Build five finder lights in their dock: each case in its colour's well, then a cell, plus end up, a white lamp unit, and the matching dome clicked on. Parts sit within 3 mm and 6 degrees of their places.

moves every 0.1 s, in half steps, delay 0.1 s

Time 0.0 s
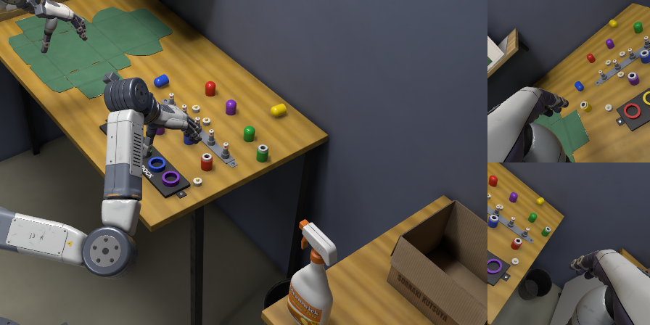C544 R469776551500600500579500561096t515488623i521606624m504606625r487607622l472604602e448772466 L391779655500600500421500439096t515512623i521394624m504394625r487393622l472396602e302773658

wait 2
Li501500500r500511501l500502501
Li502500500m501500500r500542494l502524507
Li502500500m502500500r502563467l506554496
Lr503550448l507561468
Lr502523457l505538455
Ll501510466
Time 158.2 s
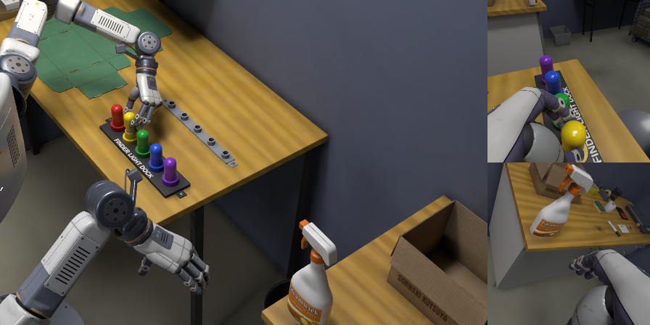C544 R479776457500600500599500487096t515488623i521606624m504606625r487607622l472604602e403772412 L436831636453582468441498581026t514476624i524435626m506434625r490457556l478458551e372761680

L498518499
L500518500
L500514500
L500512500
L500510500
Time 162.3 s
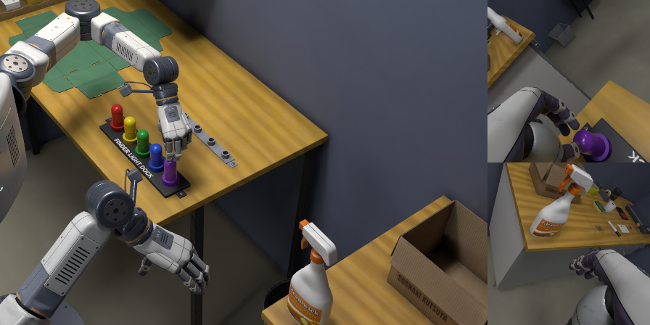C544 R479776457500600500599500487096t515488623i521606624m504606625r487607622l472604602e403772412 L466824594500600500462500592013t515467625i524439626m506439625r490460566l479461559e401772675

L499526502
L499522502
L499520504
L499522504502500501500m500498502
L498522506
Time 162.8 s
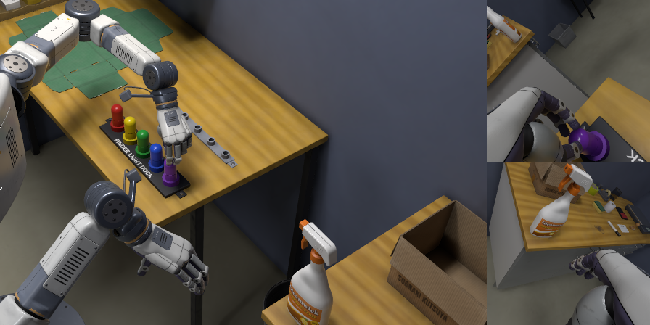C544 R478776457500600500599500487096t515488623i521606624m504606625r487607622l472604602e403772412 L467827594501600499462501592013t515468625i524439626m506441623r490460566l479461559e401773675

L498522506m501497504
hold
Lm501496505
L496522505
Lt500499499m500495504
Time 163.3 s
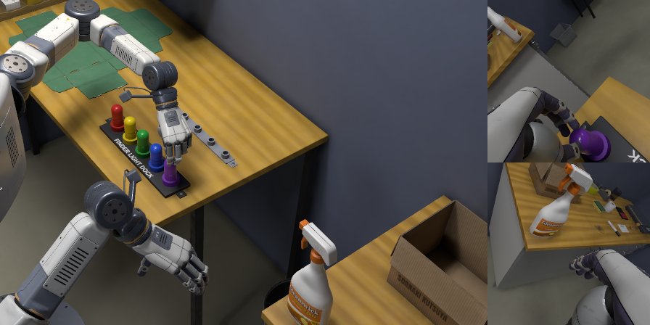C544 R478776457500600500599500487096t515488623i521606624m504606625r487607622l472604602e403772412 L467827594502600499461501592013t515468625i524439626m506441624r490460566l479461559e401773675

L496526505
L496530505m500494505
L495532507
Lt500499500m500493505
hold
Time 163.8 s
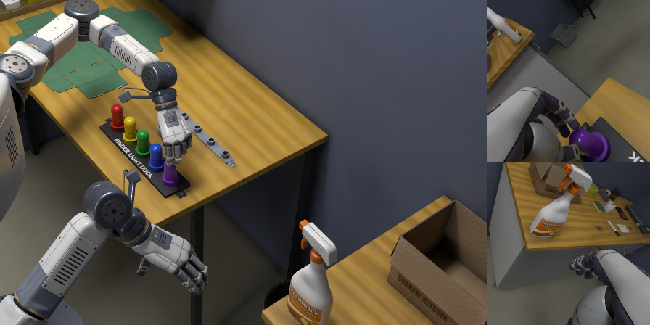C544 R478776457500600500599500487096t515488623i521606624m504606625r487607622l472604602e403772412 L467827594503600499462502592013t515468624i524439626m506441623r490460566l479461559e401773675

Lt500498500m501491506
L497530508
L497526508m501490507
L498508506
L495486509t500498500m501490507
L483466524t500499500m500490506
L471450541t500501500m500501498
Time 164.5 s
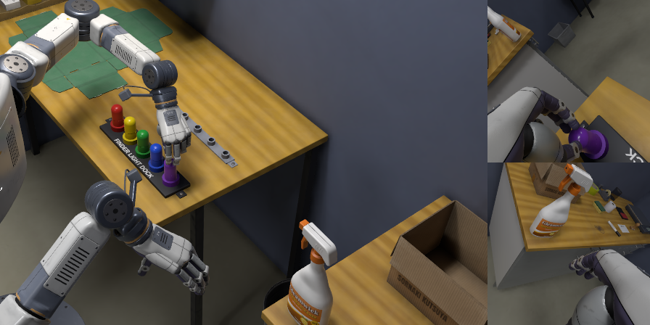C544 R479776457500600500599500487096t515488623i521606624m504606625r487607622l472604602e403772412 L466826595500600500462500592016t515466624i524439626m507432630r490460566l479461559e401773675

L452464559m499506496
L444492567m500507496
L458522553m500504498
L479540531
L494544511
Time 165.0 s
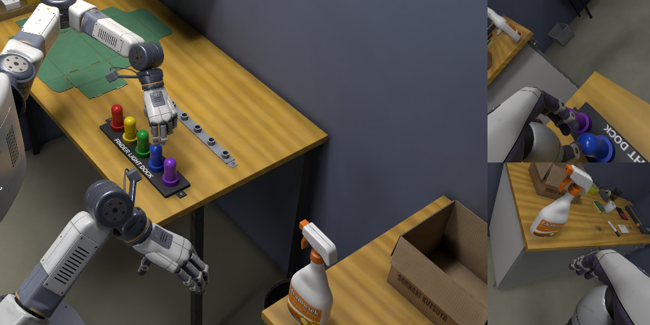C544 R478775457500600500599500487096t515488623i521606624m504606625r487607622l472604602e403772412 L456823608500600500462500592014t515468624i524439626m507439626r490460566l479461559e384766679

L499536504
L499526502
L497526503
L498528506m500497502
L498528506
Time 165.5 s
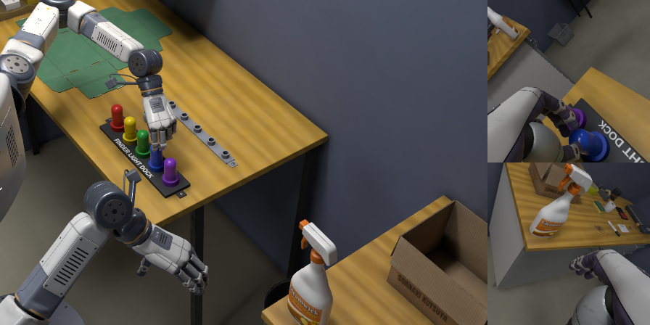C544 R478776457500600500599500487096t515488623i521606624m504606625r487607622l472604602e403772412 L456827608502600499461501592013t515468624i524439626m506441622r490460566l479461559e384766679

L498528506t500499500i499501499m500495503
Lt501492498i499504498m500499502r500500499l500500499
Lt502485496i499508498m500503501r500500497l500500497
Lt502484495i499508498l501500497
Lt501491498i499504500m500501502r500500497
L498514506t501492498i499503499
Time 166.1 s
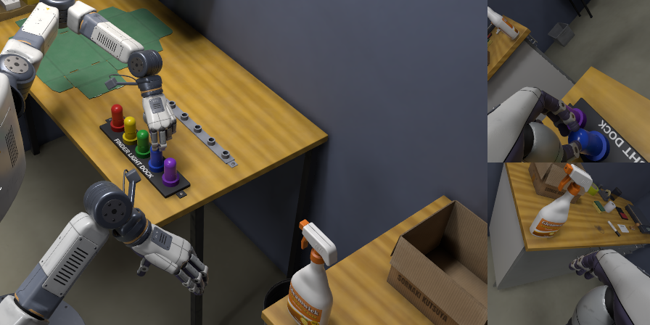C544 R478776457500600500599500487096t515488623i521606624m504606625r487607622l472604602e403772412 L456827608502600499461501592010t515466624i524442625m506440622r490460563l479461557e384766679

L498492506t501498499i500499499m500498502r500500501l500500501
L491472514t500503500i500495500m500495503r500500502l500500502
L478454533t500507501i500493501m500495502
L460454552t500500501i500500501m500499501r500500502l500500502
L447478566t501487497i499507498m500506498r499500500l500499500e416472502
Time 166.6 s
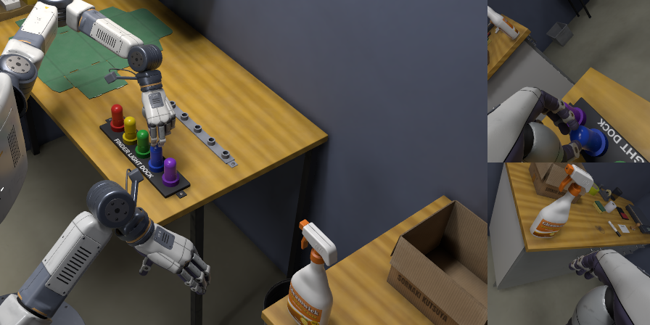C544 R479776457500600500599500487096t515488623i521606624m504606625r487607622l472604602e403772412 L453822612500600500461500592018t515469624i523436625m506436625r490460564l479461558e377762680

L450510563t501493499i500504499m500503499r500500501l500500501
L470534542t502483494i499508497m500509497r500499498l500500499
L489544519t499508502i501497501m500499501r500500501l500501501
L496540505m500498502
L499530502i501495502
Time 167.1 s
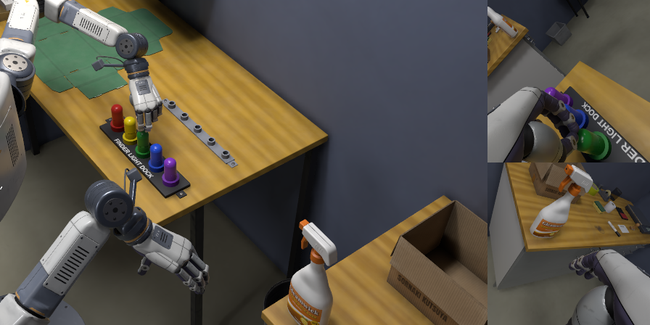C544 R479776457500600500599500487096t515488623i521606624m504606625r487607622l472604602e403772412 L445826623500600500462500592002t516459622i523442624m506442624r490460565l478461559e367759680

L497526501r500500501
L498528506m500497502
L498532506i501496502
Li501495502m501494503
L497532508i501494502
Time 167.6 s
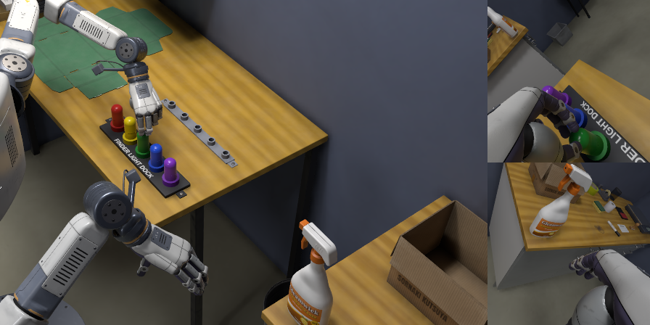C544 R478776457500600500599500487096t515488623i521606624m504606625r487607622l472604602e403772412 L445827622502600499461502592009t515467624i523443624m506443623r490460566l478461559e367759680

L497532508i501492503m501493504
Li501491503m501492504
Lt501500500
L497528508i502490504m501491505
L498510506i502490504m501491505
L495488507i502489504m501490505
L484466522i500498500
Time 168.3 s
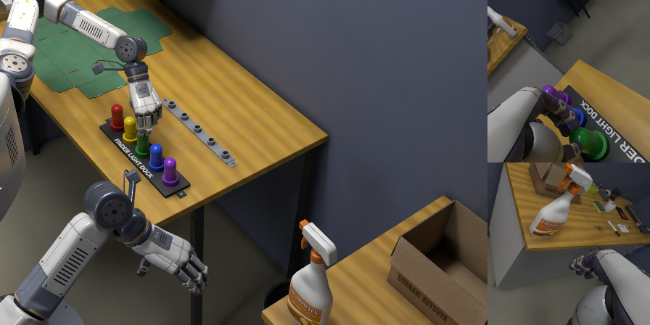C544 R479776457500600500599500487096t515488623i521606624m504606625r487607622l472604602e403772412 L445826623501600499462501592017t515468624i525433628m507438626r490460566l478461559e366759680

L469454540i499505498m500493503
L451466561i499506498m499504498
L446492568m499507497
L459522556
L479540531t499500500
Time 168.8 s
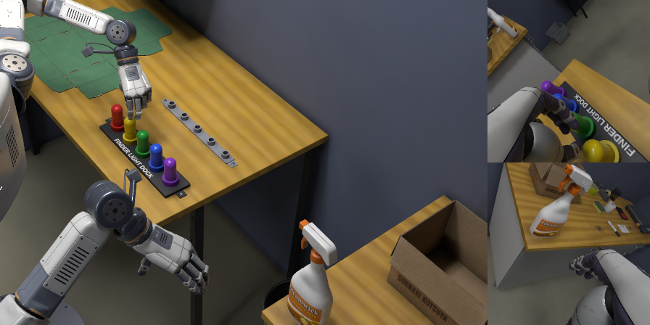C544 R478775457500600500599500487096t515488623i521606624m504606625r487607622l472604602e403772412 L435821635501600500461500592014t516468624i524438626m506438626r490460566l478461559e352755677

L494544511
L499536504
L499526502
L497526503
L498528506
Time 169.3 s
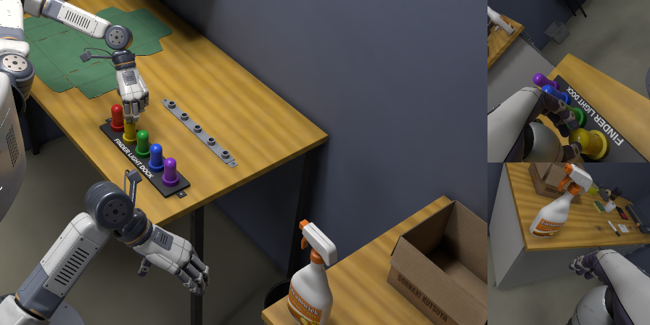C544 R478776457500600500599500487096t515488623i521606624m504606625r487607622l472604602e403772412 L435827636501600500461501592013t515468624i524438626m506442622r490460566l478461559e353755677

L497530508t501498500i500501500m501495504
L497528508t501492498i499505499m500498503r500500499l501499499
Lt502485495i499508497m500502501r500500497l501500497
Lt501488497i499506498m500501502l501500497
Lt501494499i499503499m500499503r500500497
